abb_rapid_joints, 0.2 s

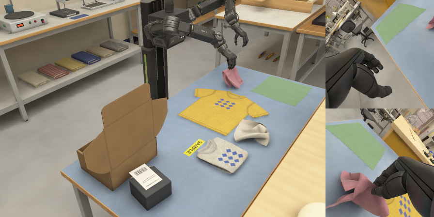R joints 116 26 -125 96 65 -51 83, 623 -97 117, 11 0 -99, 99 0 11, 0, tips 12 29 106, 17 40 105, 4 42 106, -11 38 103, -23 40 92. L joints 127 50 -125 118 72 -60 73, 525 189 152, 0 0 -100, -100 0 0, 40, tips 13 -13 105, 17 -65 106, 3 -66 106, -11 -66 102, -23 -68 92. Torso joints 616. Base. Camera 1368 -1589 882, -56 63 -55, 76 65 -4
T_ROB_R: MoveAbsJ [116.1,26.3,-125.0,95.6,64.8,-51.3,83.3], vmax, fine, tool0;
T_ROB_R: g_MoveTo 0.0;
T_ROB_R: Set_thumb [11.7,28.8,105.5];
T_ROB_R: Set_index [17.1,40.4,104.9];
T_ROB_R: Set_middle [4.0,41.5,105.9];
T_ROB_R: Set_ring [-10.6,38.5,102.5];
T_ROB_R: Set_little [-22.9,39.7,91.7];
T_ROB_L: MoveAbsJ [126.9,49.8,-124.6,117.7,71.9,-59.8,72.9], vmax, fine, tool0;
T_ROB_L: g_MoveTo 39.5;
T_ROB_L: Set_thumb [12.5,-13.3,104.6];
T_ROB_L: Set_index [17.5,-65.3,105.5];
T_ROB_L: Set_middle [3.0,-65.6,105.7];
T_ROB_L: Set_ring [-10.7,-65.9,102.3];
T_ROB_L: Set_little [-22.8,-67.8,92.1];
Set_torso [616.2];
Set_base [0.0,0.0,0.0];

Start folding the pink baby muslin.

T_ROB_R: MoveAbsJ [114.8,28.4,-123.7,100.9,59.2,-54.0,88.0], vmax, fine, tool0;
T_ROB_R: Set_thumb [14.0,48.7,98.6];
T_ROB_R: Set_index [16.5,31.9,101.5];
T_ROB_R: Set_middle [4.1,35.6,102.8];
T_ROB_R: Set_ring [-10.5,38.3,102.5];
T_ROB_R: Set_little [-22.8,39.7,91.7];
T_ROB_L: MoveAbsJ [127.1,49.8,-124.5,117.7,72.1,-59.9,72.8], vmax, fine, tool0;
T_ROB_L: Set_thumb [12.6,-13.3,104.6];
T_ROB_L: Set_index [17.4,-65.4,105.5];
T_ROB_L: Set_ring [-10.6,-65.4,102.3];
T_ROB_L: Set_little [-22.8,-68.0,92.1];
Set_torso [615.2];
Set_base [0.0,-0.1,0.0];
